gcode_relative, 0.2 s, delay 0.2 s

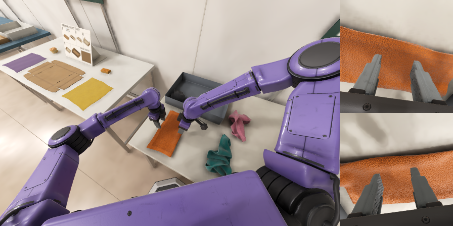R 417 -147 900, 9 13 -99, -82 57 0, 46. L 478 -31 900, -9 -13 -99, 82 -57 0, 48. Base. Head -11 54. Camera 122 -14 1489, 57 -12 -81, -20 -98 0

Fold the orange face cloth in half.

T1 G91 G1 X0.0 Y2.7 Z-12.2 A-0.2 B0.5 C-0.3 S45.5
T2 G91 G1 X0.0 Y-1.6 Z-11.8 A0.2 B-0.1 C-0.5 S45.0
